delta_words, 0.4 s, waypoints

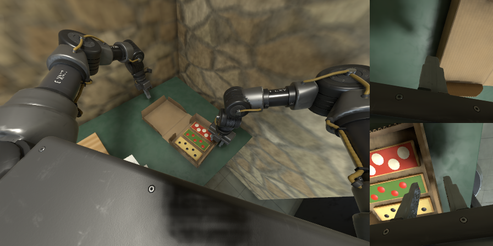R 166 589 269, 0 100 0, 75 0 -67, 40. L -238 583 587, 13 98 -11, 74 -17 -65, 0. Base. Head 17 57. Camera 682, 0 84 54, 100 0 0

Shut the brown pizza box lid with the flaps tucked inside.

R right 1 down 37 near 1 close 12 L right 2 down 26 near 2 B500500500 E499500
